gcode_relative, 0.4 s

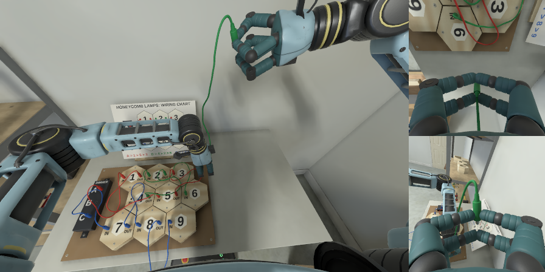R 436 -85 578, 30 91 -30, 93 -21 30, 5, tips 18 -10 107, 19 11 107, -19 5 107, -19 -5 107. L 403 -41 188, 3 -22 -97, 100 1 3, 0, tips 19 4 110, 19 -7 111, -19 -8 109, -19 9 108. Base. Head -5 48. Camera 132 -8 670, 67 -6 -74, -9 -100 0

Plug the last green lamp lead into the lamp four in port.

T1 G91 G1 X3.6 Y26.6 Z-77.2 A0.4 B0.3 C3.6 S0.0
T2 G91 G1 X-10.3 Y77.2 Z5.9 A0.1 B0.7 C10.9 S0.0
